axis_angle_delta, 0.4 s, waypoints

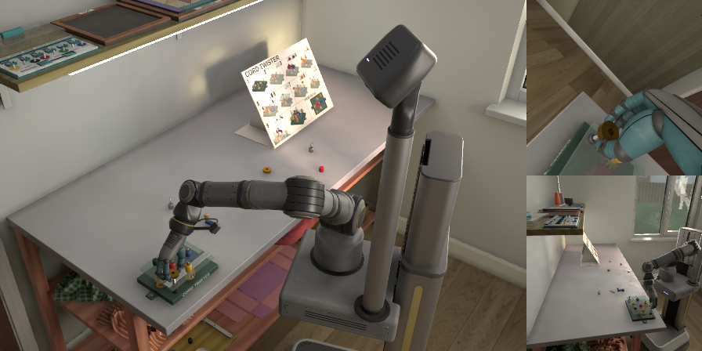R 443 236 82, 0 0 -100, 38 93 0, 22, tips 13 21 104, 20 56 105, 5 56 105. Base. Camera -91 1171 1110, 25 -79 -57, -95 -30 0

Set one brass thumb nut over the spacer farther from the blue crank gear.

position: -0.1 -0.1 -1.6; rotation: 0.84 0.24 -0.49 1.1; gripper: 0.7; thumb: 0.1 1.0 -0.2; index: 0.0 -0.5 -0.1; middle: 0.0 -0.5 -0.2
base: 0.0 0.0 0.0
